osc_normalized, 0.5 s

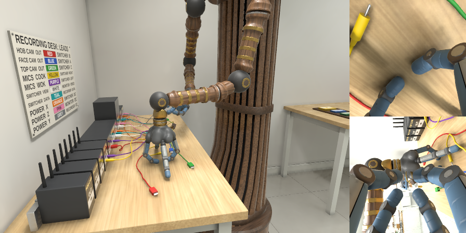R 389 -74 189, 85 50 -16, -46 56 -69, 29, tips 0 -24 179, 25 0 179, 0 25 179, -25 0 179. L 579 132 0, 1 0 -100, -94 34 -1, 23, tips 0 21 162, 148 -1 156, 0 -21 163, -147 -1 157. Base. Camera 990 892 436, -52 -81 -25, -84 55 -3

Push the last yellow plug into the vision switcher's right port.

[-0.002, 0.000, 0.001, 0.000, 0.000, 0.000, 0.70, 0.000, 0.000, 0.000, 0.000, 0.000, 0.000, 0.000, 0.000, 0.000, 0.000, 0.000, 0.000, 0.000, 0.000, 0.000, 0.000, 0.000, 0.000, 0.75, 0.000, 0.000, 0.000, -0.012, 0.003, 0.009, 0.003, -0.007, 0.006, 0.009, 0.003, 0.011, 0.000, 0.000, 0.000]
